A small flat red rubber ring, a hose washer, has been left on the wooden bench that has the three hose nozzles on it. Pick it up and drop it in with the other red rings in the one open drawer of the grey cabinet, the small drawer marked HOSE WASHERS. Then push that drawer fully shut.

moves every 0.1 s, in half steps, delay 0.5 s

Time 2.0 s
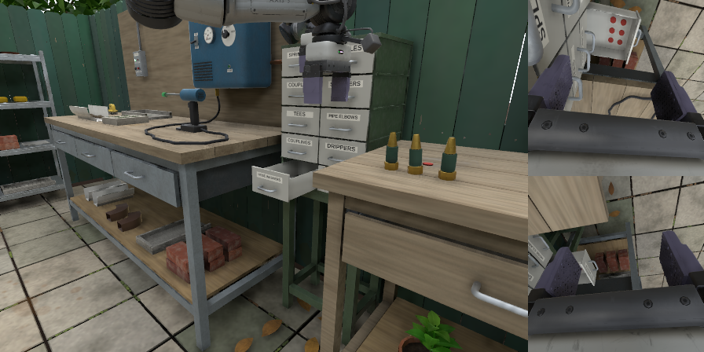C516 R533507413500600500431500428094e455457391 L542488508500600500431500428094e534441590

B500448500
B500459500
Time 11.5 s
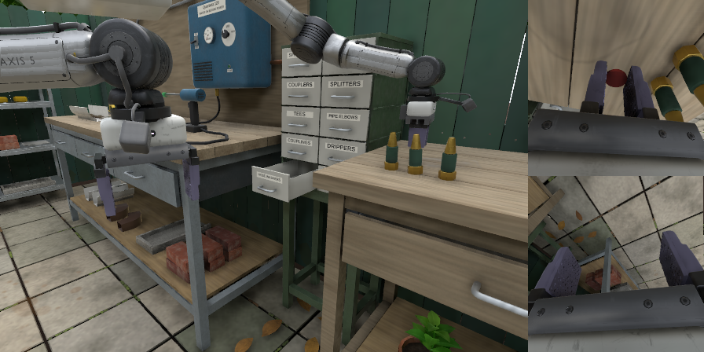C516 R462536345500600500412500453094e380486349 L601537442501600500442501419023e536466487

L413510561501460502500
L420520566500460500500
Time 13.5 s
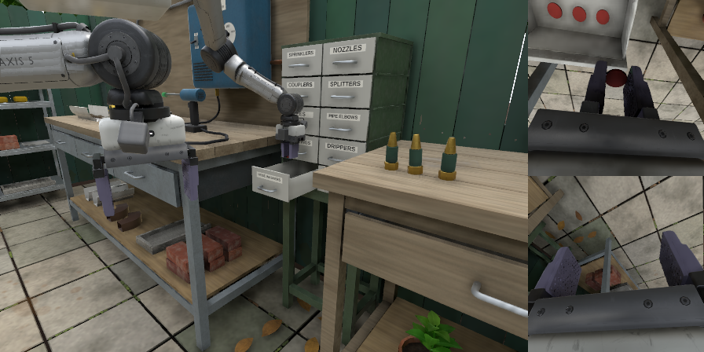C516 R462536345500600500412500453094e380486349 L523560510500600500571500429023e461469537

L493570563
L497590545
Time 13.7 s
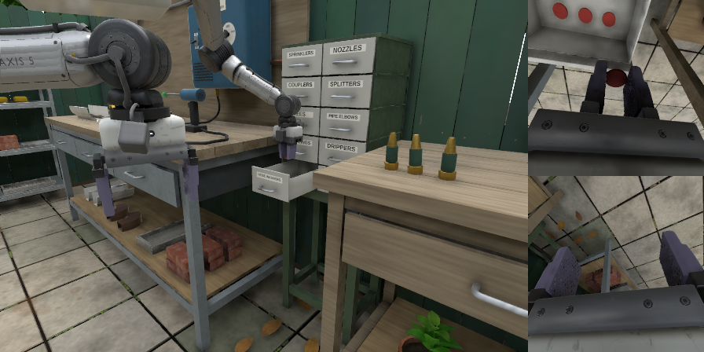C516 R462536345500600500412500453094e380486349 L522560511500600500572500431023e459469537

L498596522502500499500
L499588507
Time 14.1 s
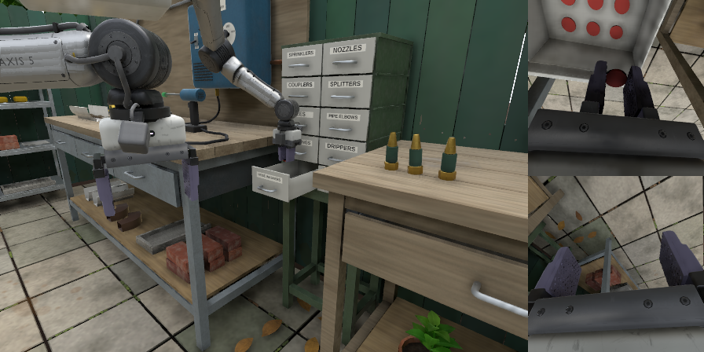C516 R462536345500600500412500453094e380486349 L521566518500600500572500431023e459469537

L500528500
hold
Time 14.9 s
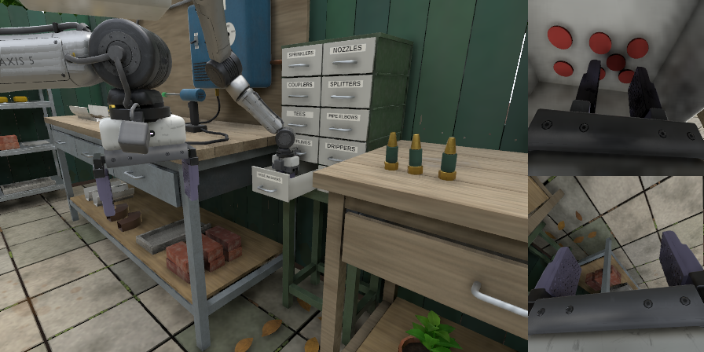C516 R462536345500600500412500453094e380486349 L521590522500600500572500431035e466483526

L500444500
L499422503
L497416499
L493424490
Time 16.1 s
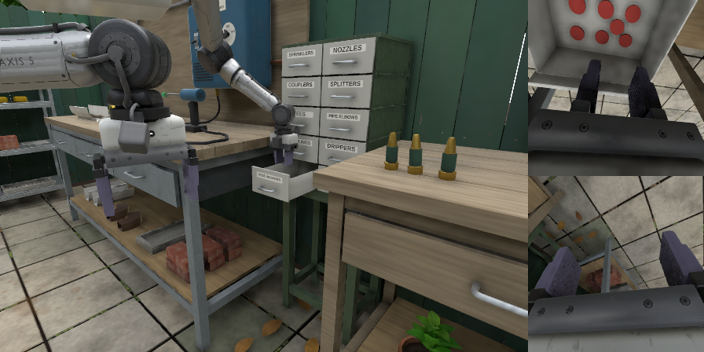C516 R462536345500600500412500453094e380486349 L519568520500600500572500431035e458470536

L421508438526496497500
L425526445532494496500e441540450
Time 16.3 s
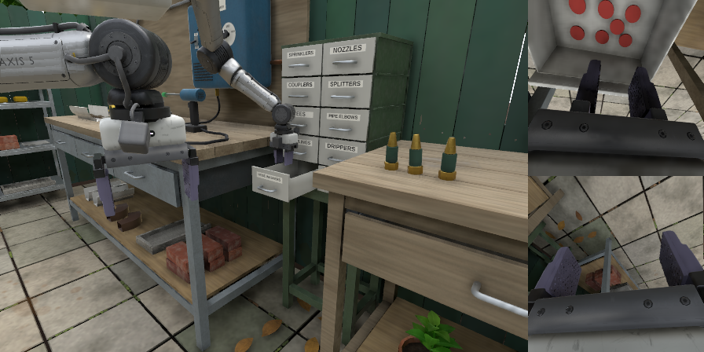C516 R462536345500600500412500453094e380486349 L519568520500600500572500431035e457470536

L434550454536494494500
L450576470537496496500
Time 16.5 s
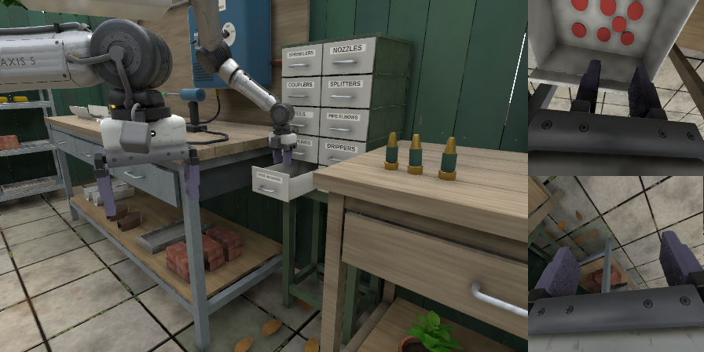C516 R462536345500600500412500453094e380486349 L516568518500600504573503431035e456470536

L465592485537496496500
L478598496536496494500
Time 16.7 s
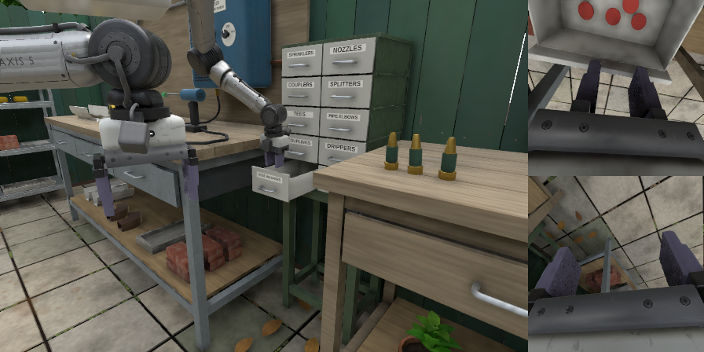C516 R462536345500600500412500453094e380486349 L508568512501599512573507432035e449472534

L486592503532496496500
L504564516521496498500
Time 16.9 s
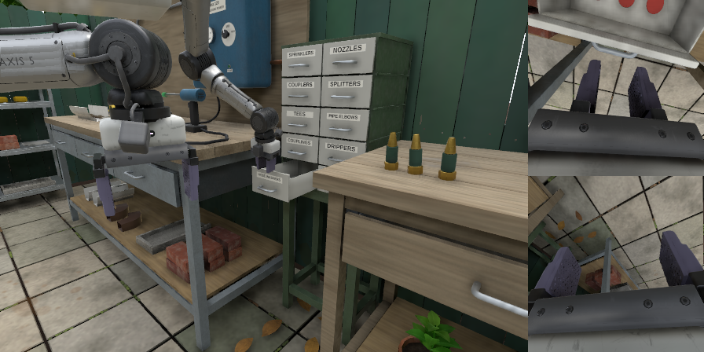C516 R462536345500600500412500453094e380486349 L500571506502597524575514435035e443476529

L525534534512498498500e542518484
L544510551e544502510
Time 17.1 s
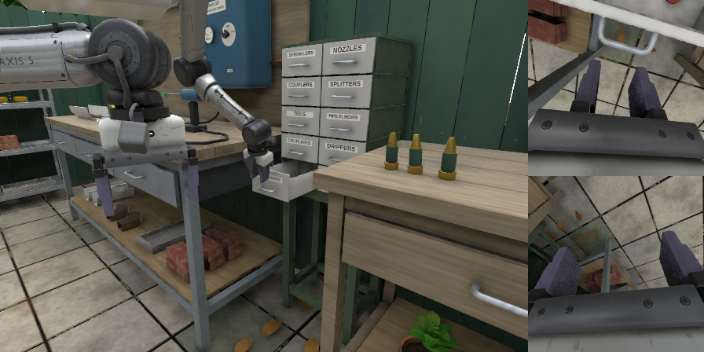C516 R462536345500600500412500453094e380486349 L495580504503593536576521438035e440483521

L553502560e547498520
L567498568
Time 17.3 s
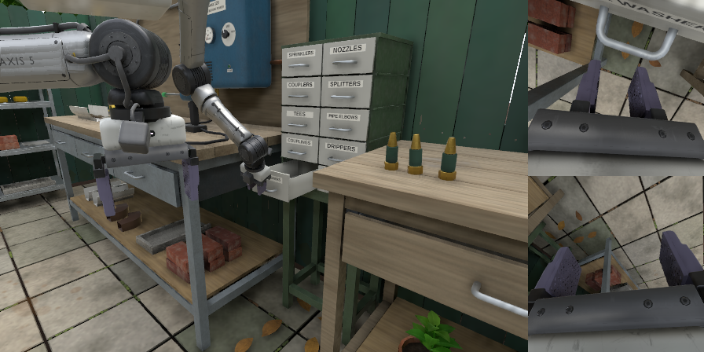C516 R462536345500600500412500453094e380486349 L493590503505588548578527443035e440490512

L580498584
L586496592
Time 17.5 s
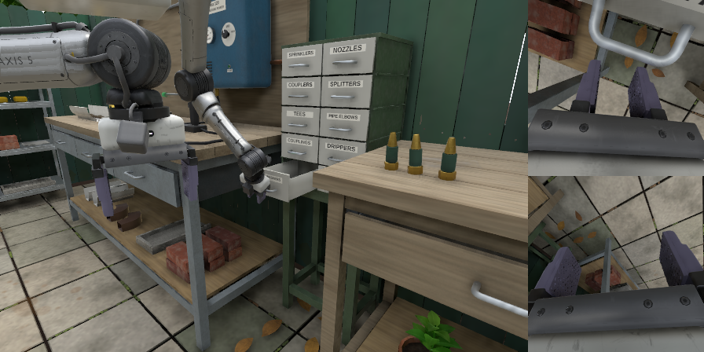C516 R462536345500600500412500453094e380486349 L494596505505584553578530446035e444495506

L585494590
L580494584
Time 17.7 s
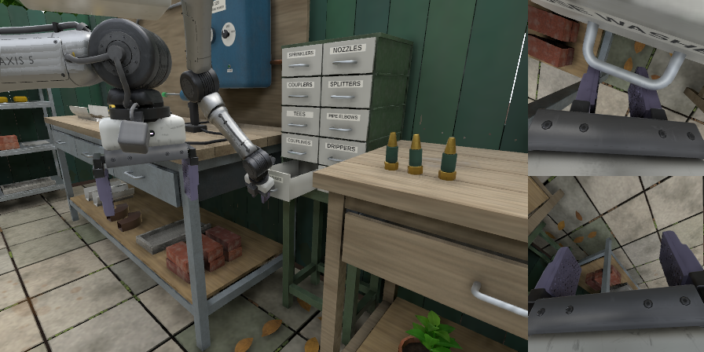C516 R462536345500600500412500453094e380486349 L498597510505584554578531446035e448495507

L574492578
L561492562
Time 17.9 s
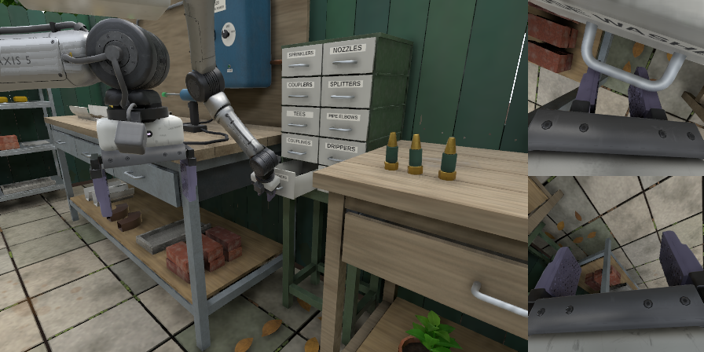C516 R461536344500600500412500453094e380486349 L504597516505584554578531446035e453495509

L546492548
L536492537
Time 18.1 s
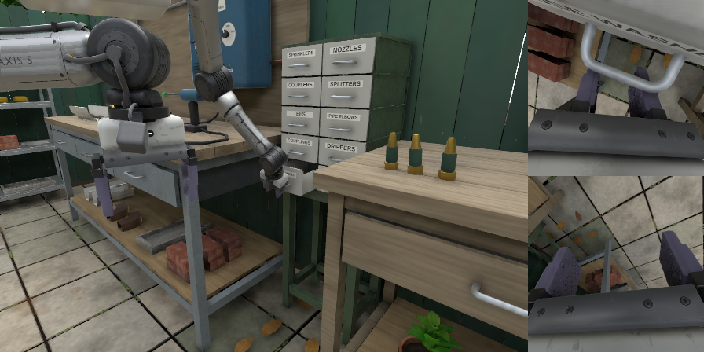C516 R462536345500600500412500453094e380486349 L513598525505584554578531446035e459494510

L532492533
L522490524
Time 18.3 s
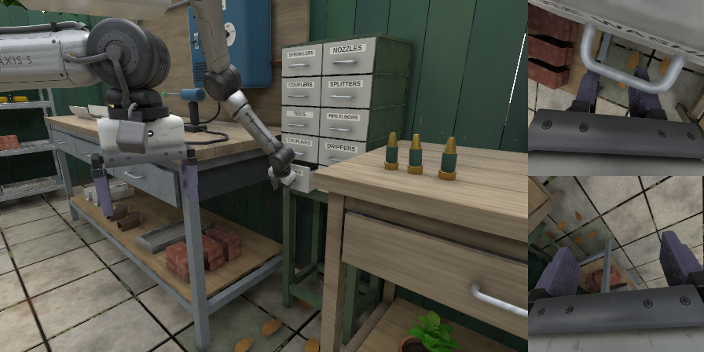C516 R462536345500600500412500453094e380486349 L520598533504584554578531446035e467494511

L517490518
L517490518
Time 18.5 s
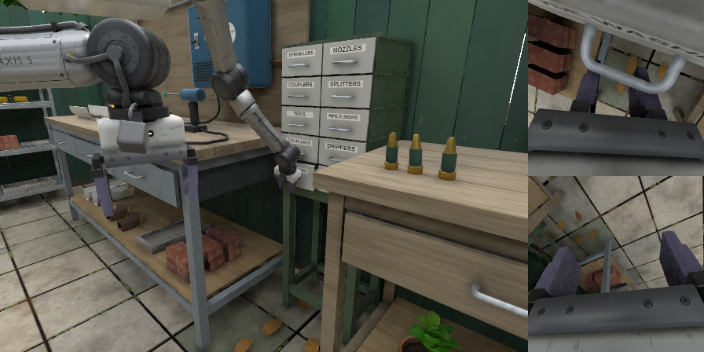C516 R462536345500600500412500453094e380486349 L524598537504584554578531446035e473494511

hold
L513488516502500499540
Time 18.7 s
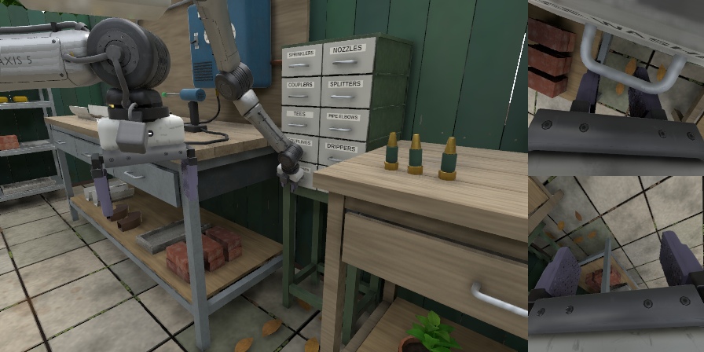C516 R462536345500600500412500453094e380486349 L528598541504584554579531446035e476493510

L494484494502502499540
L469476469502502499540e446490527
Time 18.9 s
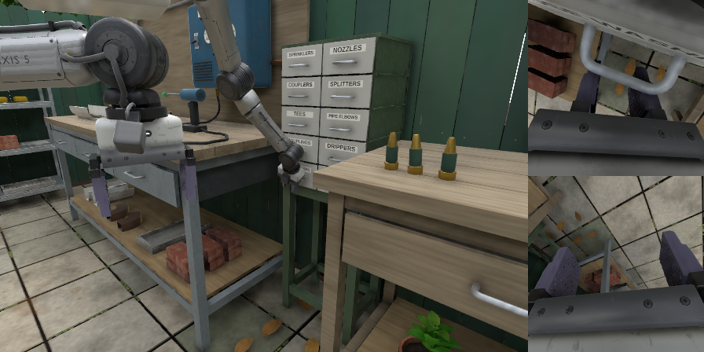C516 R461536344500600500412500453094e380486349 L528598541504584554579531446035e478493510

L443472442500500500540
L424480423500500500540
L428482425500500500540
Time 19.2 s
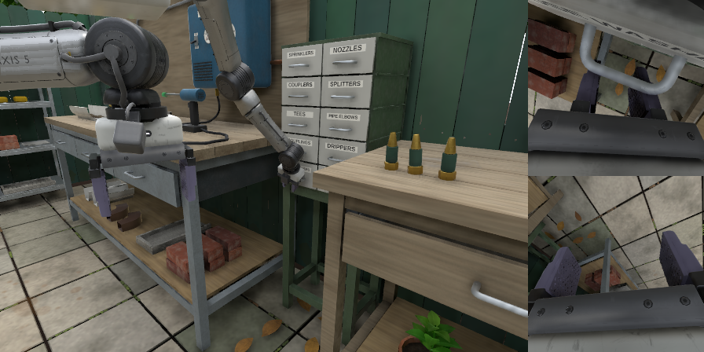C516 R461536344500600500412500453094e380486349 L528598541504584554579530446035e478493510

L443484442500500500532
L468488467
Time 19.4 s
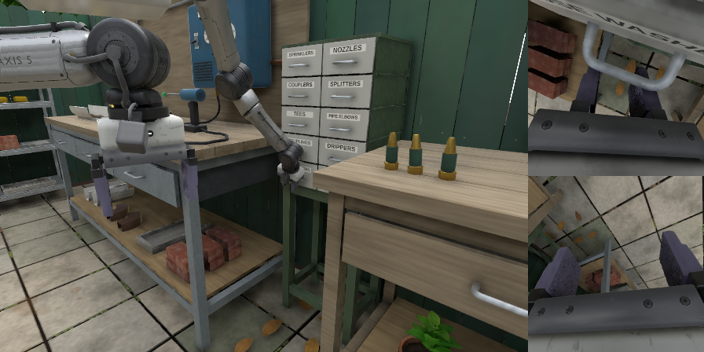C516 R462536344500600500412500453094e380486349 L527597540505584555579531446035e476493510

hold
hold
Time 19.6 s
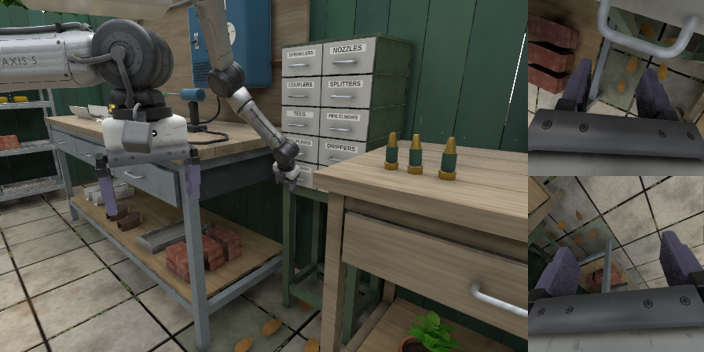C516 R462536345500600500412500453094e380486349 L521593534505583555579531446058e469492514

hold
hold
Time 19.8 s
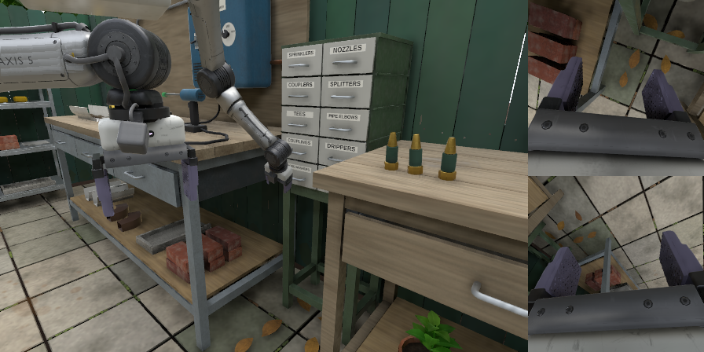C516 R462536345500600500412500453094e380486349 L513591526505583555579531446076e461492514

hold
hold
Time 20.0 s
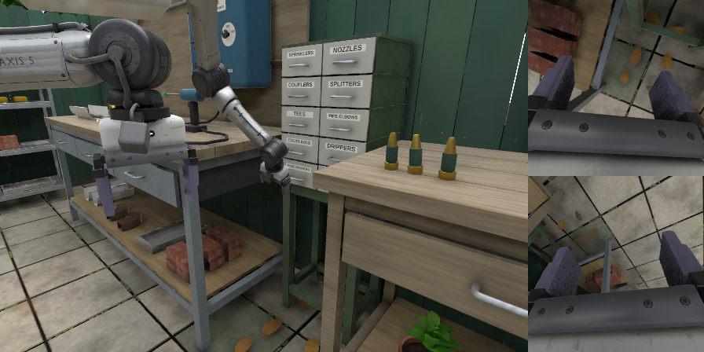C516 R462536345500600500412500453094e380486349 L511591523505583555579531446093e456491514

hold
hold
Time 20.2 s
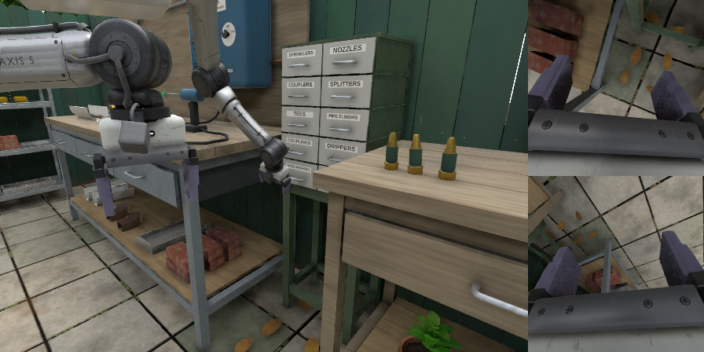C516 R462536345500600500412500453094e380486349 L511591523505583555579531446094e456491514

hold
hold
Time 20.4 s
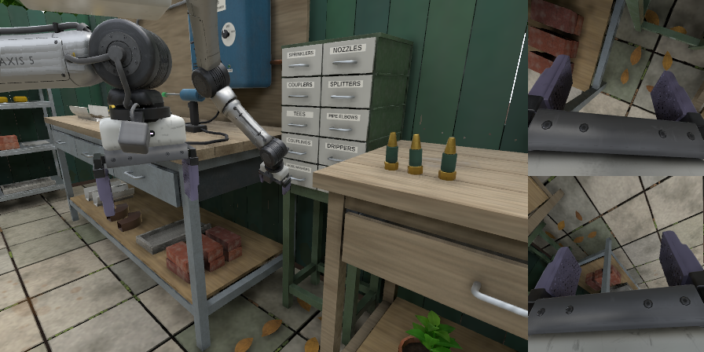C516 R462536345500600500412500453094e380486349 L511591523505583555578531446094e456491514

hold
hold
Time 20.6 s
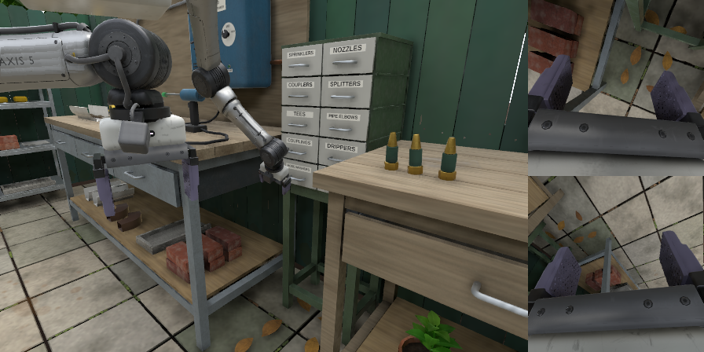C516 R462536345500600500412500453094e380486349 L511591523505583555578531446094e456491514

hold
hold
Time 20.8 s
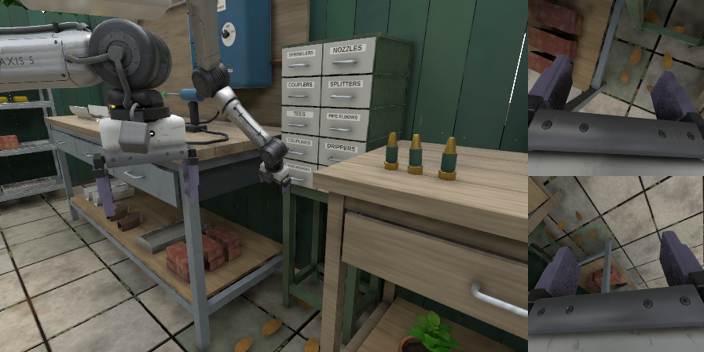C516 R462536345500600500412500453094e380486349 L511591523505583555578531446094e456491514

done
